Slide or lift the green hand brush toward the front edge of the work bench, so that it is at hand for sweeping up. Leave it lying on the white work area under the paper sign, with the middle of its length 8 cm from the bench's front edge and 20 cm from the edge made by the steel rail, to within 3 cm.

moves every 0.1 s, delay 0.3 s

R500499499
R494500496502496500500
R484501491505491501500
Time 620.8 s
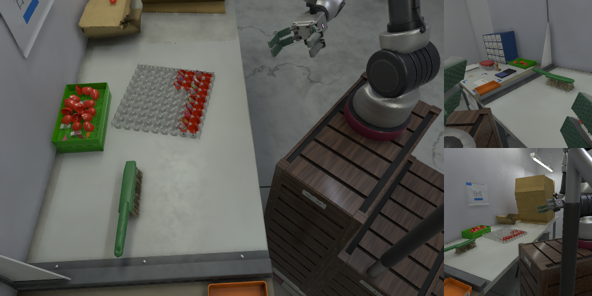C554 R546643438443508418428543554112

R475502486507486501500
R470504484508484501500
R466505483509484502500
R463506482509484503500
R460508479509485503500
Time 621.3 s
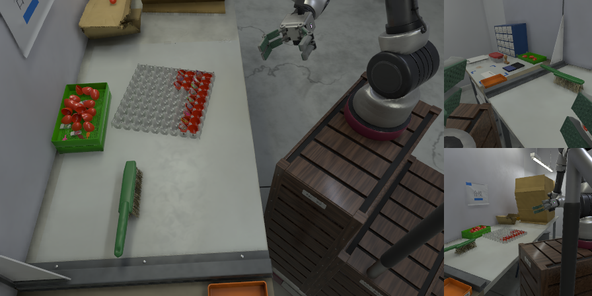C554 R538644434456513411420539546112

R457509477509485502500
R455510476508486502500
R454511476508487503500
R454513476508489503500
R455514475507491503500
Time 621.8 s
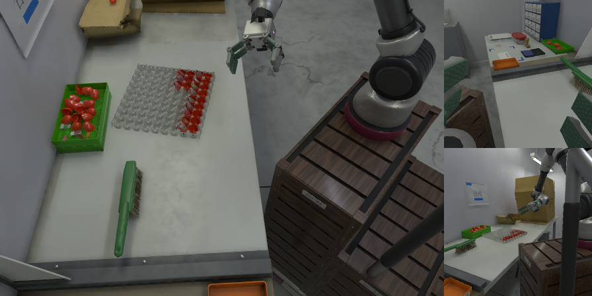C554 R520648425480525405409531528112

R455514475506492504500
R456515475506492504500
R456516475506493504500
R456517474506495504500
R457517474506496504500
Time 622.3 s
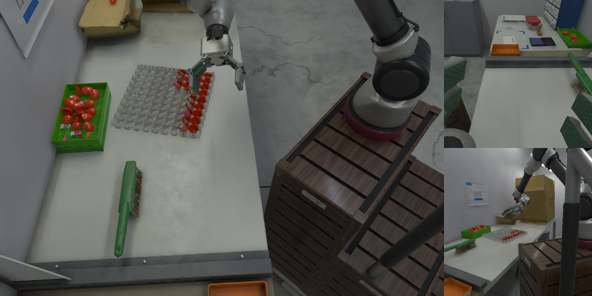C554 R493656411500538407403523509112

R458518474505496504500
R458519474505496505500
R458520474505497505500
R458520474504498505500
R459520474504498505500
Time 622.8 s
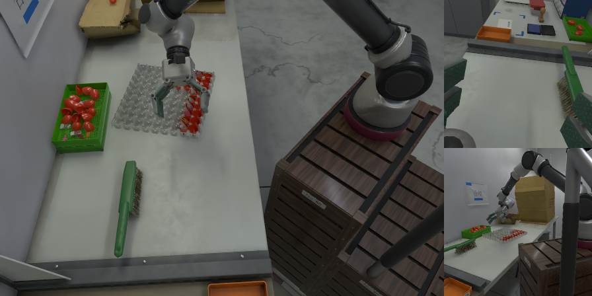C554 R470666398508547412401516500112

R460521474504499506500
R460522473503499507500
R462522475503499507500
R465520476503500506500
R476513484502501505500
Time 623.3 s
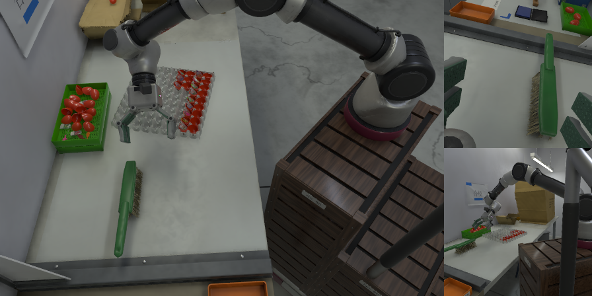C554 R448677383509554416400508495112

R490506494
hold
hold
hold
hold
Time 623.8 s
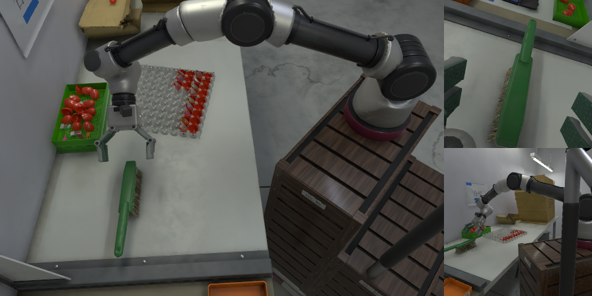C554 R435685375506558418400500494112

R501498500
R501497501
R502496501
R502497501
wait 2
R500507495500500500460
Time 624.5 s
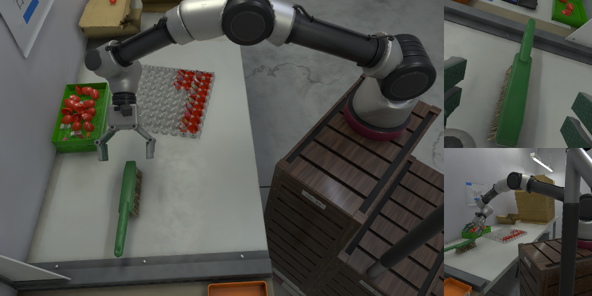C554 R435685375505558418400500494112

R499517490500500500460
R499526485499499500460
R499527484
R500523486
R501515490500501501460
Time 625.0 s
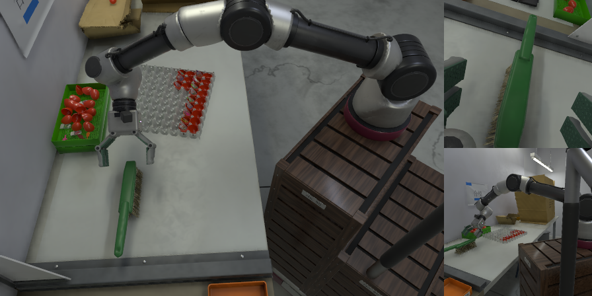C554 R435690372505558418400501494112

R502508494
R502504496
R501501498
hold
hold
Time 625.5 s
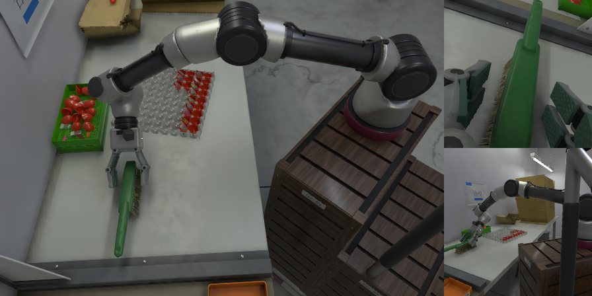C554 R435700367505557418400500494072

R501497501500500500460
R501498501500500500460
R501498500500500500466
hold
R501497500
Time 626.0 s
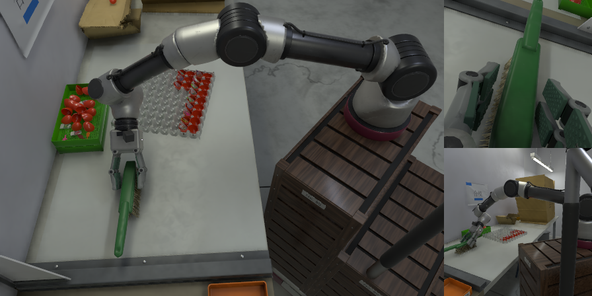C554 R435700366505557418400500494042

R501493500
R502488500
R503483501
R504481502
R504486501
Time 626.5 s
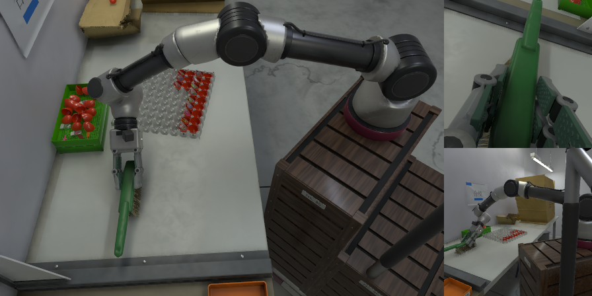C554 R435699366505557418400500494035

hold
hold
R501497501
hold
hold
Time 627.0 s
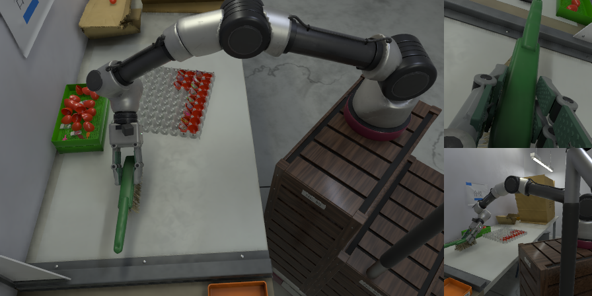C554 R436694366505557418400500494035

hold
R501497499
hold
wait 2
R514493505
R527488509
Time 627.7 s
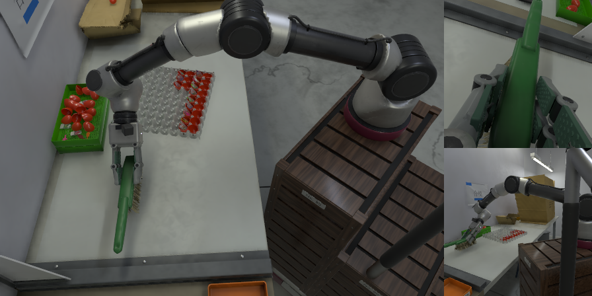C554 R436693366505557418400500494035

R540484514
R548486516
R553489517
R554492518
R554494518
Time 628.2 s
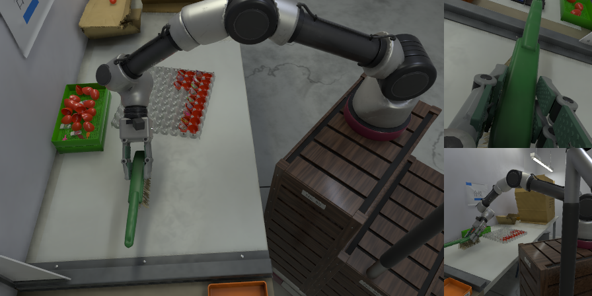C554 R445690370504557418400500494035

R554496518
R554499518
R554501518
R553505518
R552509517
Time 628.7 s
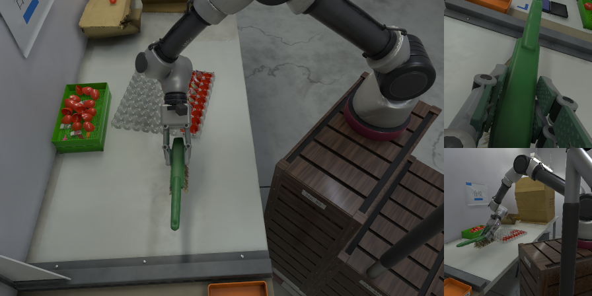C554 R469688378504557418400499495035

R544514514500500500500
R533518511
R520519506
R510517503
R504511501
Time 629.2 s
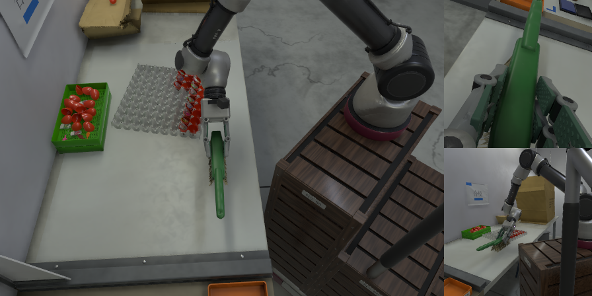C554 R498692388504557418400499495035

R502505500
R501501500
hold
R501499500
hold
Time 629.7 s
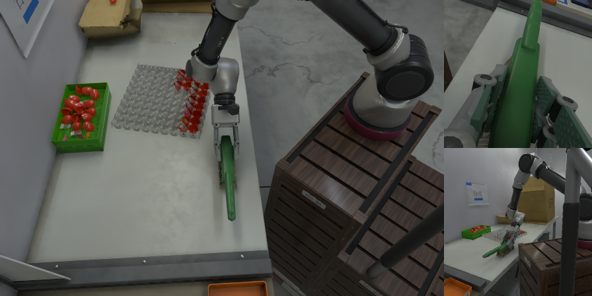C554 R503700390505557418400500494035

R501499499500500500530
hold
hold
hold
R501499500
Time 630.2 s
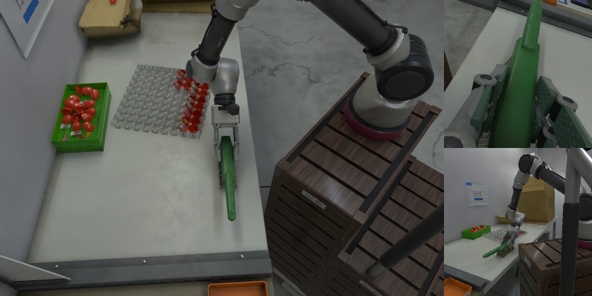C554 R503700390505557418400500494035

hold
R501497501500500500540
R501490503500500500540
R501481506500500500535
R500472511
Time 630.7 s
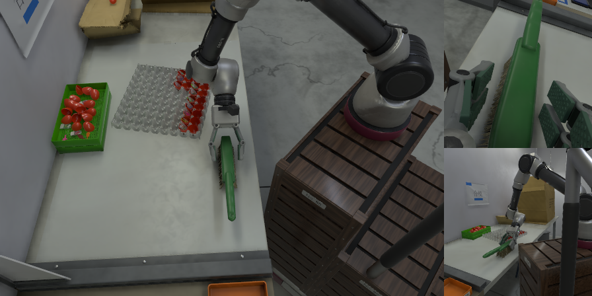C554 R503700390505557418400500494069

R500465516
R499460520
R500458522
R500464520
R500472516
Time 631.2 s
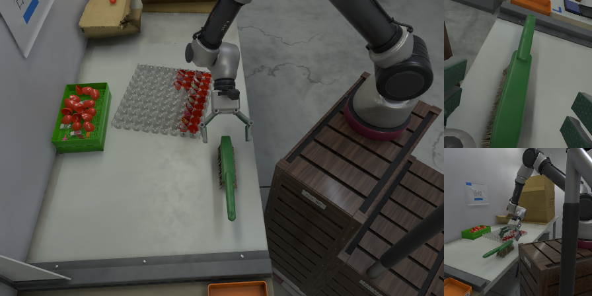C554 R503688395505557418400500494112

R500484509
hold
hold
R500499499
hold
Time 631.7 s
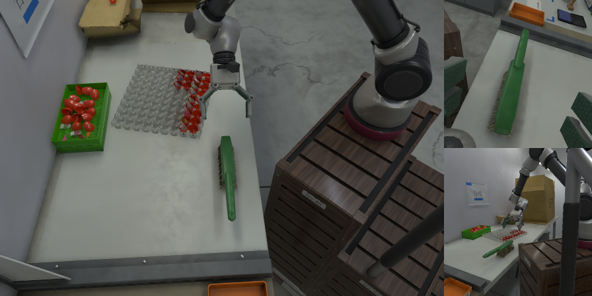C554 R503674403505557418400500494112

hold
hold
hold
hold
hold
hold
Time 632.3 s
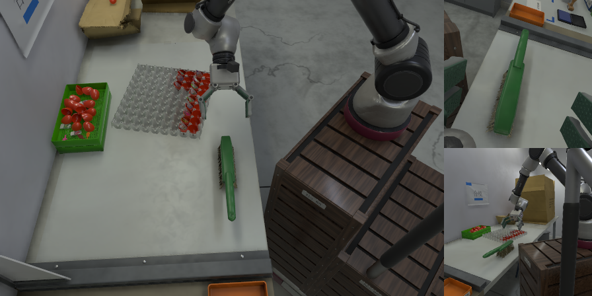C554 R503674403505557418400500494112

hold
hold
hold
hold
hold
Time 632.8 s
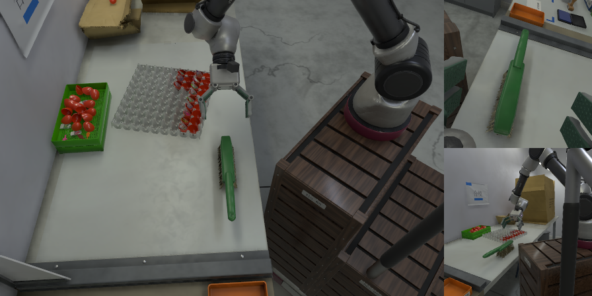C554 R503674403505557418400500494112

done
